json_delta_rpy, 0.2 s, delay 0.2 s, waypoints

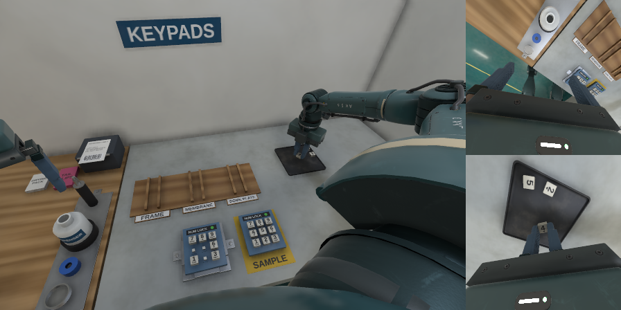R 382 -593 41, 1 -1 -100, -99 -17 -1, 17. L 452 94 273, 0 0 -100, 0 -100 0, 110. Base. Head -39 42. Camera 95 -52 541, 58 -46 -67, -62 -78 0

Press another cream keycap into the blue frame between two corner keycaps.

{"right": {"position": {"x": -10.5, "y": 93.0, "z": 26.1}, "rotation": {"roll": 0.2, "pitch": 0.3, "yaw": 10.5}, "grip": 0.08}, "left": {"position": {"x": -0.3, "y": 0.1, "z": 0.2}}, "base": {"forward": 0.2, "left": -0.2, "turn_left": 0.0}}
